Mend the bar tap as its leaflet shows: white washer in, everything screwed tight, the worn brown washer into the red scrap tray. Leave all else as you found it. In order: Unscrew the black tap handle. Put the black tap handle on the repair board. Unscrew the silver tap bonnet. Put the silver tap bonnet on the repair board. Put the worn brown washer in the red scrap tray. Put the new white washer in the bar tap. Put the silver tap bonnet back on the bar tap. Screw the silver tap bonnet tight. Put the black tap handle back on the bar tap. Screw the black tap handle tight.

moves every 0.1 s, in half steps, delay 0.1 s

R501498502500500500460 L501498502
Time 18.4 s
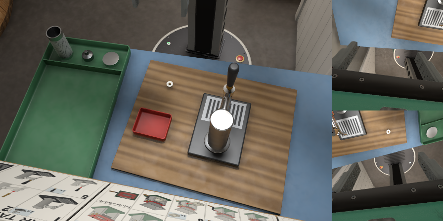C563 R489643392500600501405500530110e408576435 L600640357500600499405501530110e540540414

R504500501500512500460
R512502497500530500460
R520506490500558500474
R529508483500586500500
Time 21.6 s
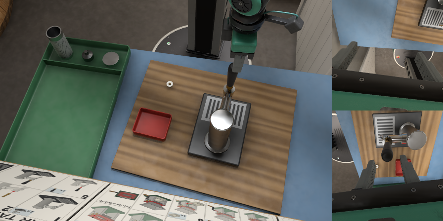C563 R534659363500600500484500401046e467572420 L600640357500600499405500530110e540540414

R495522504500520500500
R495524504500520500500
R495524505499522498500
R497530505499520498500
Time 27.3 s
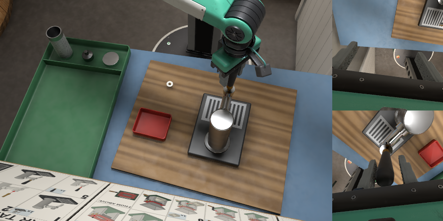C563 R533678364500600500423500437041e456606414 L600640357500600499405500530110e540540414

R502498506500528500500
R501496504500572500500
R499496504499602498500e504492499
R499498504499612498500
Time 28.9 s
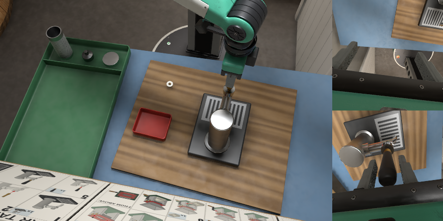C563 R533678364500600500550500587041e458599414 L600640357500600499405500530110e540540414

R499496504499612498500
R499496502500612500500
R497496503500612500500
R499500502500614500500
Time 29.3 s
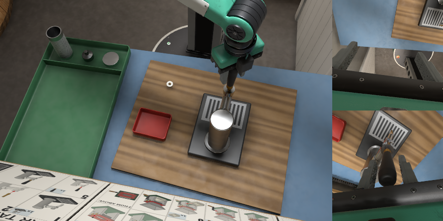C563 R534678364500600500597500523041e459596414 L600640357500600499405500530110e540540414

R499498504500612500500
R499498502500612500500e513482502
R499498504500612500500
R499498504500612500500
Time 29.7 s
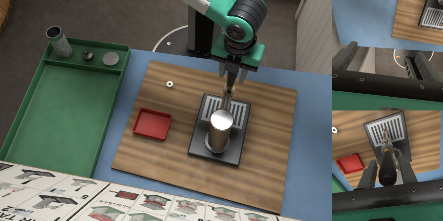C563 R533678364500600500583500445041e461591415 L600640357500600499405500530110e540540414

R499498502500584500500
R499498502500540500500
R497496503500510500500
R497496503500500500460
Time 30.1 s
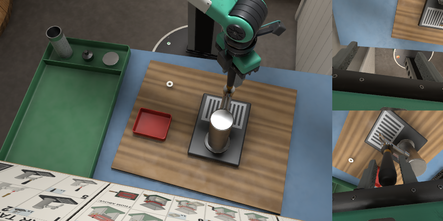C563 R534678364500600500548500412041e462590415 L600640357500600499405500530110e540540414

hold
hold
hold
hold
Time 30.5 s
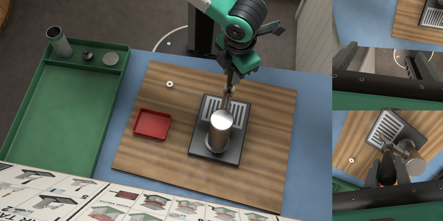C563 R533678364500600500548500412026e462590415 L600640357500600499405500530110e540540414

R499498504500472500500
R499498504500426500500
R499498504500396500500
R499498502499386498500
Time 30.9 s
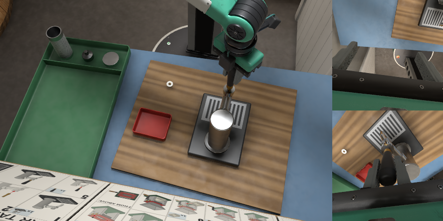C563 R533678364499600500581500441026e461592415 L600640357500600499405500530110e540540414

R499498502499384498500
R499498502500384500500
R499498504500386500500
R499498502500386500500
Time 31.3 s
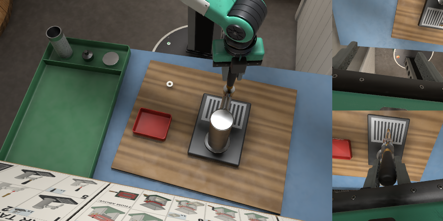C563 R533678364500600500598500521026e459596414 L600640357500600499405500530110e540540414

R499498502500384500500
R497498503500384500500
R497498503498384499500
R497498503498384499500
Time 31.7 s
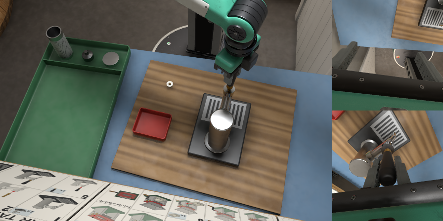C563 R533678364500600500550500587026e458599414 L600640357500600499405500530110e540540414

R499498502498384501500
R499498502498384501500e504506499
R499498502498384501500
R499498502498384501500
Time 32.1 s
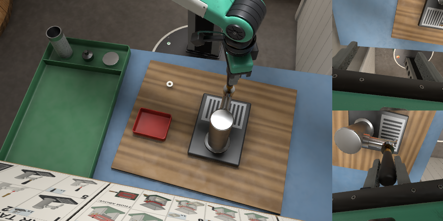C563 R533678364500600500469500595026e457601414 L600640357500600499405500530110e540540414

R499498502498384501500
R499498502500386500500
R499498502500386500500
R499498502498384501500
